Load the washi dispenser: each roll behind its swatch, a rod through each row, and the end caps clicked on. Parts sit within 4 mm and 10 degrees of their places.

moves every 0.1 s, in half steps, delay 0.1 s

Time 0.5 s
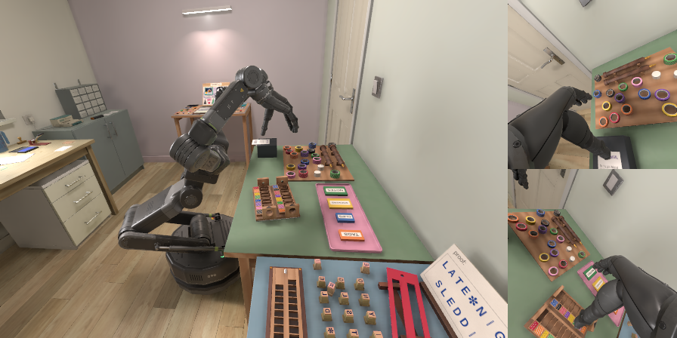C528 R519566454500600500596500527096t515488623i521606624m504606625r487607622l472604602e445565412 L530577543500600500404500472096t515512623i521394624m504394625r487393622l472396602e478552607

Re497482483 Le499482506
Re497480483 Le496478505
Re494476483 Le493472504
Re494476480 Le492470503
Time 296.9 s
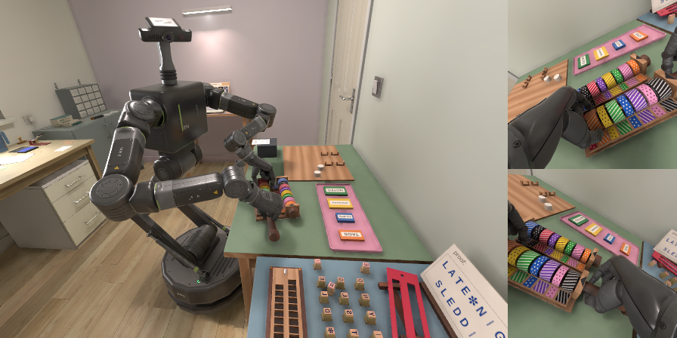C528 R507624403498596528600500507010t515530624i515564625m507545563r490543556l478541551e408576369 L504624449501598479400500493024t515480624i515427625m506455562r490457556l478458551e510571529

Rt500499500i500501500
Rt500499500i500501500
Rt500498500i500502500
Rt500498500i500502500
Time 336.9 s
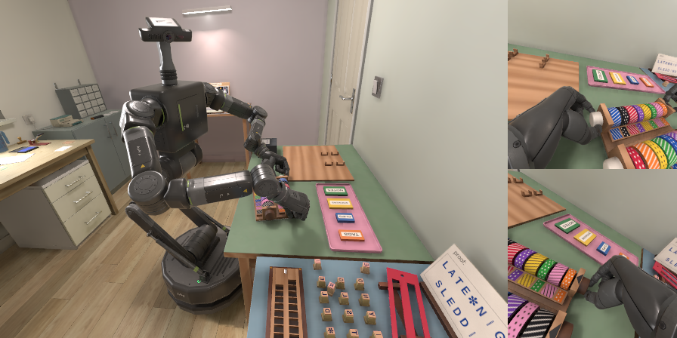C528 R527624402498597526600500507001t515535625i516558626m507544575r490540566l478539559e427579376 L523625467507565425400500491013t516472624i515432625m507455563r490457556l478459551e500584579

Rt502501499 Lt501494499i501506499
Lt501500500i500501500
Rt503500499 Lt500501500i500499500
Lt500501500i500498500
Lt500502500i500498500
Ri500500499 Lt500503500i500497500
hold
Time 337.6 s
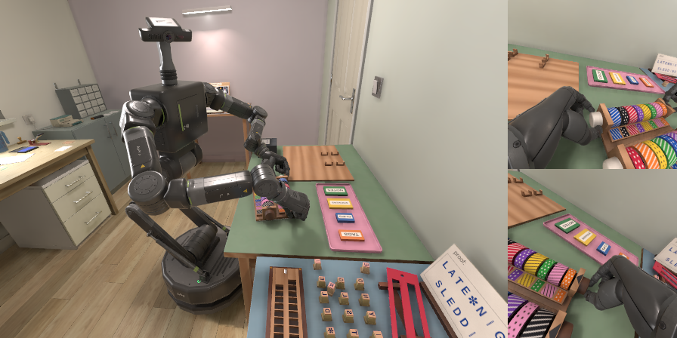C528 R528625402498597526600500507001t515535624i516558626m507544575r490540566l478539559e427579376 L523625467507565425400500491017t515474625i515429625m507455563r490457556l478459551e500584579

Lt500503500i501500500m500501505r500502504l500500503
Rt501501500 Li500501500m500502507l500501503
Rt501505499i501495499m500500498l501500499 Li500501500m500502508r500502507l501502506
Rt501510497i501491497m500500497r500500497l501500497 L500500507m500500506r500501504
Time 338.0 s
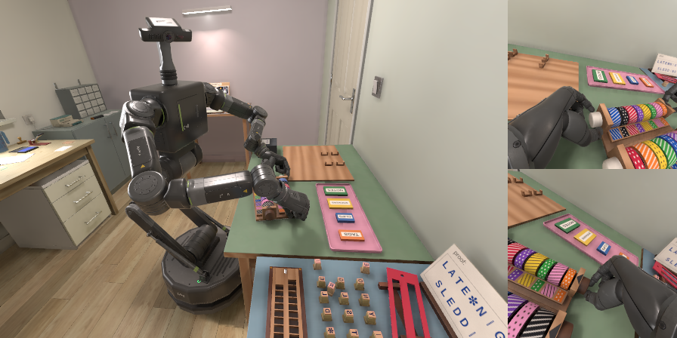C528 R527625402498597526600500507001t515535624i516559625m507544575r490540566l478539559e427579376 L523625467507565425400500491020t515477625i515428626m507457567r490458559l478459553e500584579

Rt502512496i502489496m500500497 L500500514500502500500m500499504r500500504l500500503
Rm500500497r500500497 L499498522m500500502r500500502l500500502
Rt501505499i501493498m500500497r500500497l500500498 L500498526500504500500m500499502r500500502l500500502e499484524
Rt501504499m500500497l500500498 L498498520r500500502
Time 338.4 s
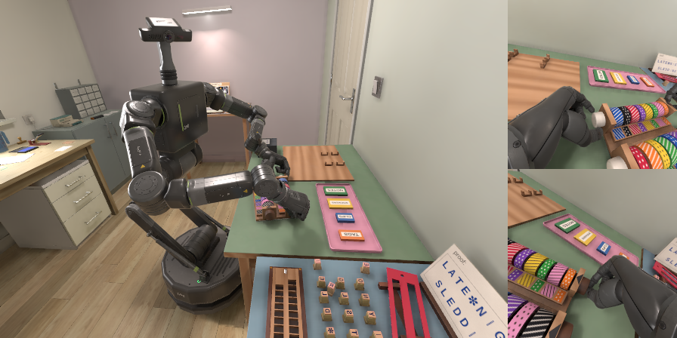C528 R528625402498597526600500507000t515543622i517554624m507544571r491540563l479539556e427579376 L523625469506565425400500492020t515478625i515428625m507457573r490459564l478460558e499583581

Rm500500497r500500497l500501498
Rt501502499i501495498m500500497r500500497l501501498 Lr500501501
Rt501500500i501497499m500500497l500501498
Rt500498501i500499500m500500497r499501499 L499498503
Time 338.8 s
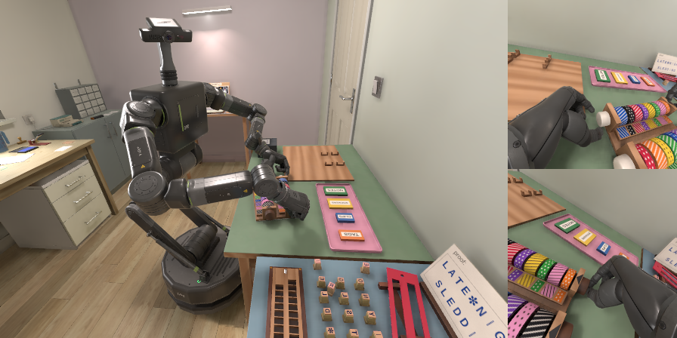C528 R528625402498597526600500507000t515542622i516554624m507544567r491540559l479540554e427579376 L523625471505565425400500493020t515478625i515428625m507456574r490460566l478461559e499582583

Rt501497501i500500501m500500499r499502500 Lt500497500i500503500
Rt501497501i500501500m500500502r499502502l500500502 Lt500491500i500509500
Rt501496501i500501500m500499504r500501503l500499503 Lt500488500i501512500
Rm499499504r500500503 Lt500495499i501505499m500500499
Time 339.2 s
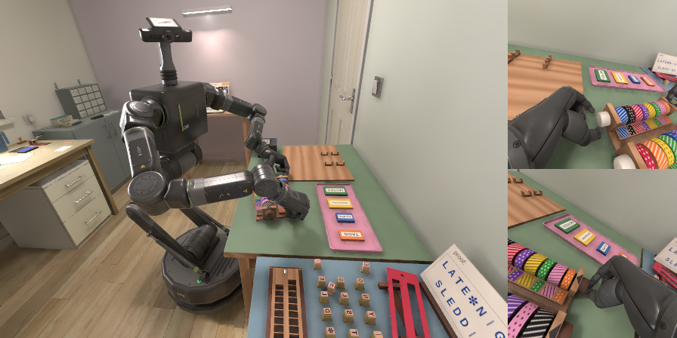C528 R528625402498597526600500507000t515540623i516555625m507544566r490541559l479541553e427579376 L523625472505565425400500493016t515475625i515431626m507456574r490460566l478461559e499582583

Ri500501501m499500503r500499503l501499502 Lt500499500i500502500m499500500
Rm500500503l501500502 Lt500497500i500503500
Ri500502501r500500502 Lt500495499i500506499m500501500r500500499
Rm500500502l500500502 Lt500499500i500502500r500499500
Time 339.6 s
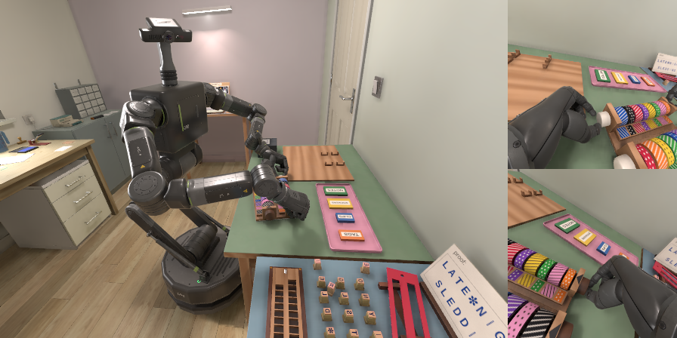C528 R528625402498597526600500507000t515539623i516556625m506544570r490541563l479539556e427579376 L523625472505565425400500493006t515468624i516438626m506456574r490460566l478461559e499582583

Rt501498501r500500501 Lt500498499i500502499
Lt500493498i501507498m500500498r500500499l500500499
Rm500500501 Lt500499500i500501500m500499500r500501500l501500500
Rr500500501 Lt501496499i501504499m500500499r500500499l501500499
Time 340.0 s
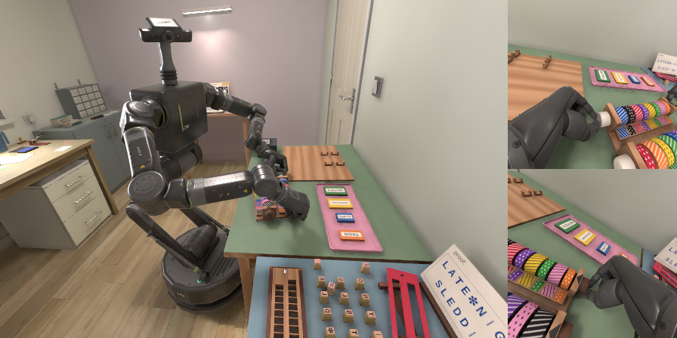C528 R527624402498597526600500507000t515538624i516556625m506544572r490541564l479539558e427579376 L523625472505566425400500493000t515462623i516445624m506457573r490460565l478461559e499582583

Lt499504502i499495502m500500501r500500501l500500501
L498498501m500500501
L499498498i499495501
R498498508 L498498494t500501500i499497501
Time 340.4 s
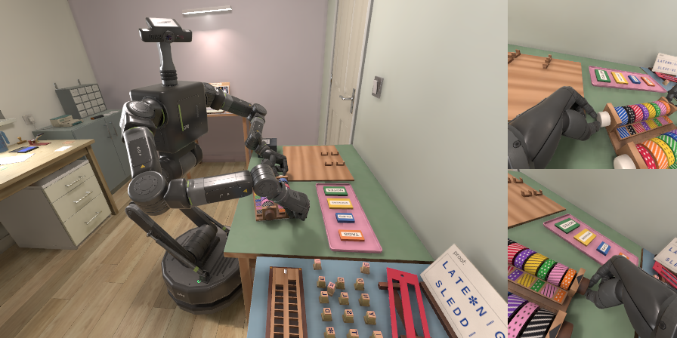C528 R527624402498597526600500507000t515538624i516556625m506543573r490541565l479539558e427579376 L523625471505565425400500493001t515465625i516441626m506456574r490460566l478461560e499582583

R497498511 L499498491i500499500
R495498515 L500498488
R495498518 L500498486
R495498522t501498500i500501500 L500498481t502499500
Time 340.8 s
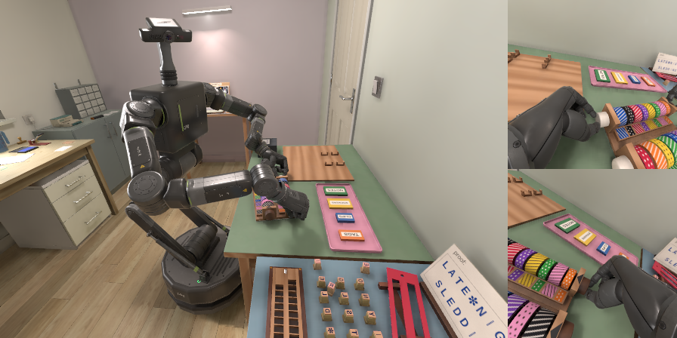C528 R527624402499597525600500506000t514538624i516557625m506544573r490541565l479539558e427579376 L523625471506566425400500492002t513466624i516441625m506456574r490460566l478461560e499582582

R494498525 L498498478
R495500527 L497498476t504498500
R496500531503496501500 L497498476t505498500
L496498474t505497500
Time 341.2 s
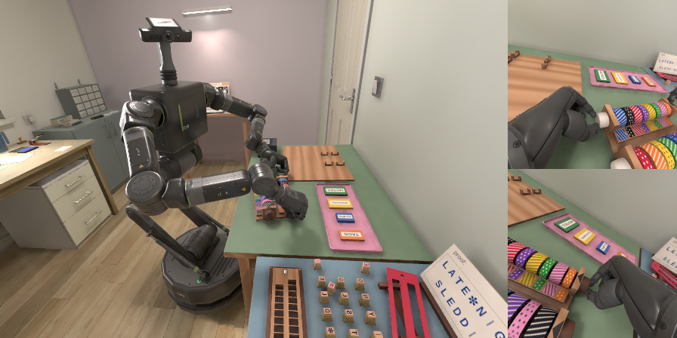C528 R526624402499597524600500505000t514539623i516559626m506544573r490541565l479539558e426579376 L524625470506566425400500492003t512467624i516442625m506456574r490460566l478461560e500583581

Lt506497500
R499500532 L496498474
Lt507496499
R501500528 L496498479i500498501
R502500522 L495498484t508496499
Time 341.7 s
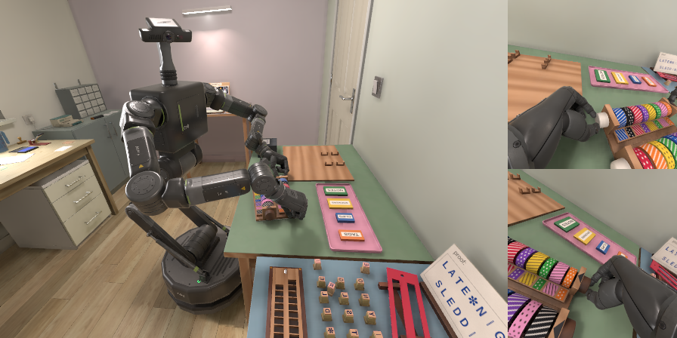C528 R526624402499597523600500505000t514539623i515560626m506544573r490541565l479539558e426579376 L524625470506567426400500492003t512467624i516442625m506456574r490460566l478461560e500583581

R505500518 L495498492t508495499
R504500514 L494498499
R504498510 L497496502t508495500
R502498503 L496496505i500499501
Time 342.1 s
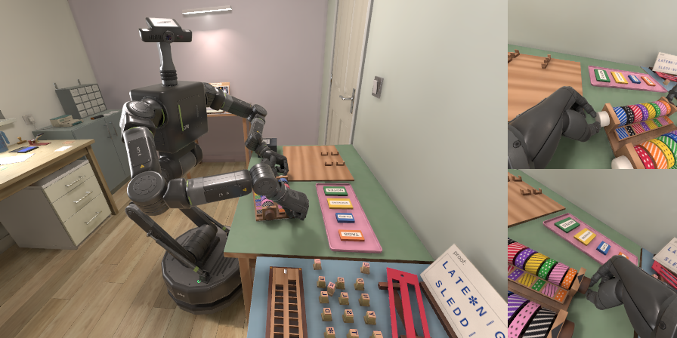C528 R527624402498597525600500506000t514538623i516558626m506544573r490541565l479539558e426579376 L523625471506566425400500493002t515466624i516440626m506456574r490460566l478461560e499583582

R502498499 L497496507
R501498497 L499496506
L500496504t502497499i500501499
Lt501497499i500502499
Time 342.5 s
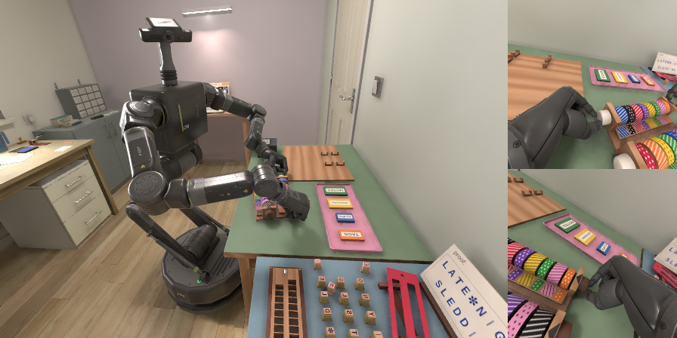C528 R528625402498597526600500507000t515537624i516557625m506544573r490541565l479539558e427579376 L523625472505566425400500493001t519464625i516440626m506456574r490460566l478461560e499583583

Lt500497498
Lt499498499
Lt498498499
Lt498504500i500495500
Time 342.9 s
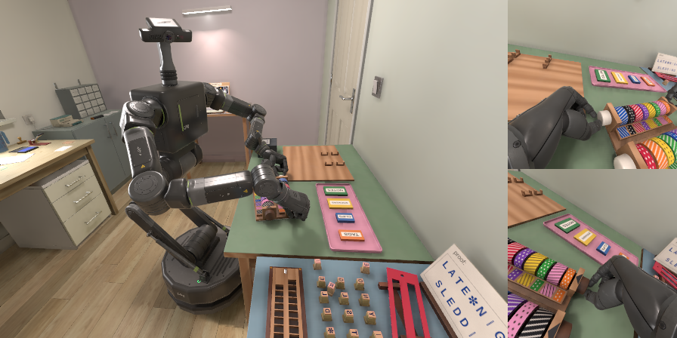C528 R528624402498597526600500507000t515537624i516557625m506544573r490541565l479539558e427579376 L523625472505565425400500493000t518464624i516441626m506456574r490460566l478461560e498582584

Lt498512500i499489500
Lt498516501i499487500
hold
Lt499506500i500495500
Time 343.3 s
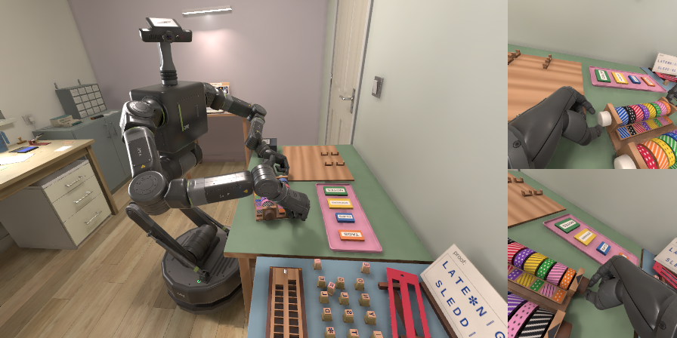C528 R528625402498597526600500507000t515537624i516557625m506544573r490541565l479539558e427579376 L523625472505565425400500493017t516476624i515430626m506456574r490460566l478461560e499582584

hold
hold
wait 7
L498498497e506496494
L500498488e508498486
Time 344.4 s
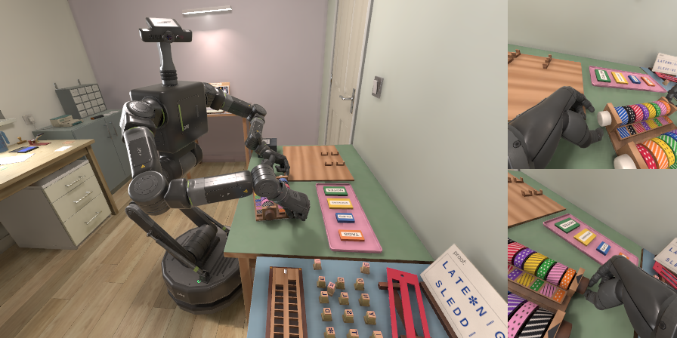C528 R528625402498597526600500507000t515537624i516557625m506544573r490541565l479539558e427579376 L523625472505565425400500493022t515479624i515427626m506456574r490460566l478461560e499582583

L500498481e508502479
L499498477
L498498482
hold
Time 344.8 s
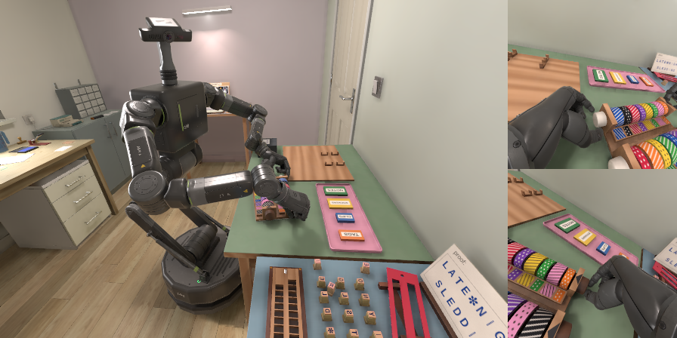C528 R528625402498597526600500507000t515537624i516557625m506544573r490541565l479539558e427579377 L523625468505565425400500493022t515479624i515427626m506456574r490460566l478461560e500583579

Rt500499500i500501500m500500501r500500501l500500501 L497498499
hold
L498498501
Lt500497500i500504500
Lt500495500i500506500
hold
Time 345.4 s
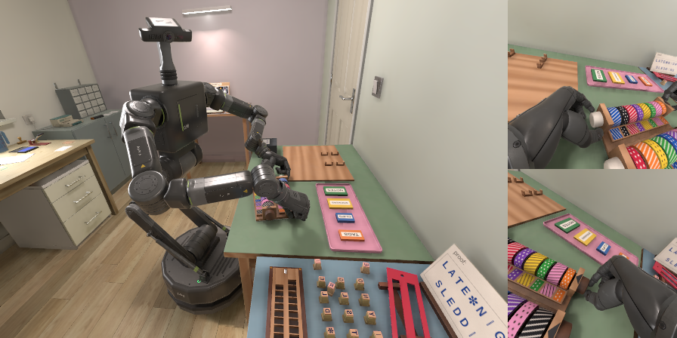C528 R528625402498597526600500507000t515536624i516558625m506544574r490541566l478539559e427579377 L523625467505565425400500493021t515479624i515428626m506456574r490460566l478461560e500583579

Lt500496500i500506500
Lt499500500i500503499
Lt500495499i501506498m500500499r500500499l501500499
Lt500491498i501510497m500500497r500500497l501500497
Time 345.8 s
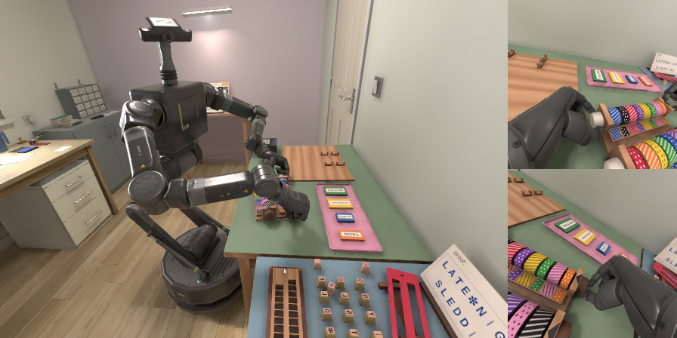C528 R528625402498597526600500507000t515536624i516558625m506544574r490541566l478539559e427579377 L523625467505565425400500493016t515475625i515433626m506456574r490460566l478461560e500583579

Lt501488497i501511497
Lm500500497r500500497
Lm500500497r500500497l500500498
Lm500500497l500500498
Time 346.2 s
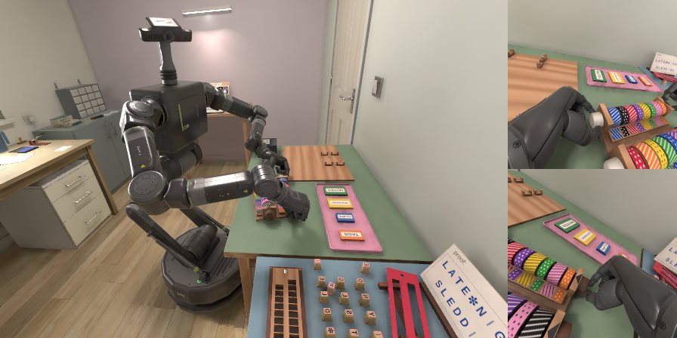C528 R528625402498597526600500507000t515536624i516558625m506544574r490541566l478539559e427579377 L523625467505565425400500493014t515474624i515434625m507456570r490460562l479460556e500583579

L499498506m500500497r500500497l500500498
L498498508m500500497r500500497l501499498
hold
Lm500500497r500499497l500499498
R498496501
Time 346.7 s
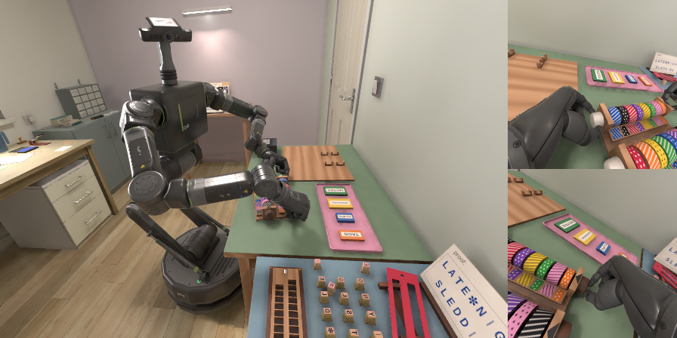C528 R528625401498597526600500507000t515536624i516558625m506544574r490541566l478539559e427579377 L523625467505565425400500493014t516474624i515434625m507456566r491460558l479459553e500583579

hold
Lm500499498r499499499l500499498
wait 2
R500482496t500493501i499507500 Lt500494499i501505499l500500501
R499464487t500488501i499512500 Lt499500500i500501500m500501501r501500500
R494436471t500483500i499517500 Lt500501500i500499500
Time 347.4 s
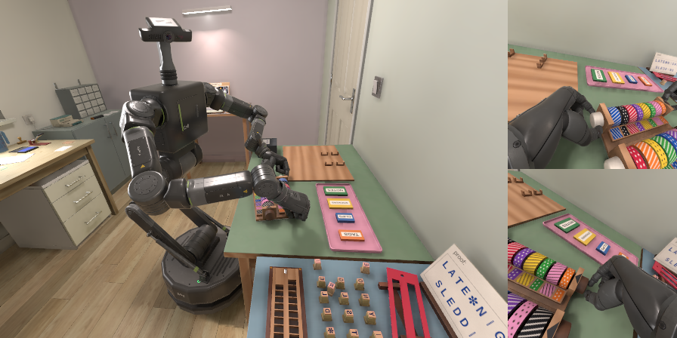C528 R528623400498597526600500507005t515532624i516561625m506544574r490541566l478539559e427578376 L523625467505565424400500493015t516475624i515433625m507455563r490459556l478458551e500583579

R483416461t500484500i500515500 L500496507t500502500i500499500
R468404454i500510500 L499488510t500502500i500498500
R454404453 L500474514t500502500i500497500
R450408454 L501454521t500508500i500491500m500500504r499500503l500500501
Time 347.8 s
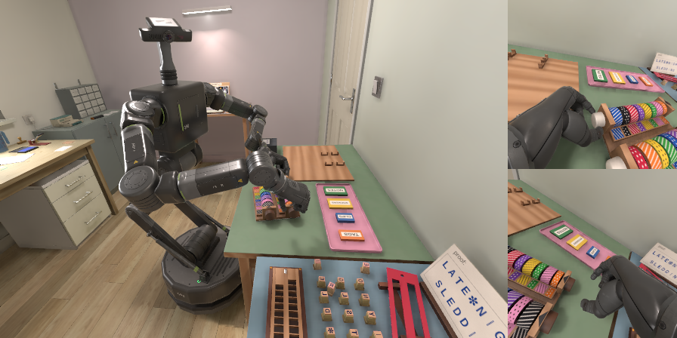C528 R523606392498597525600500507031t515515625i515578625m506544574r490541566l478539559e422570371 L523624469505566425400500493018t516477624i515431625m507456564r491459557l478458552e500582581

R452414457 L508436524t499513500i500486500m500500506r499501504l501502505e509460525
R464434469 L523422521t499514500i500485500m500501507l500501504e515448524
R476454477e483474487 L538418516m499500506r500501505l500501502e516442518
R487478491 L545422512r500500504l500500502e513448513
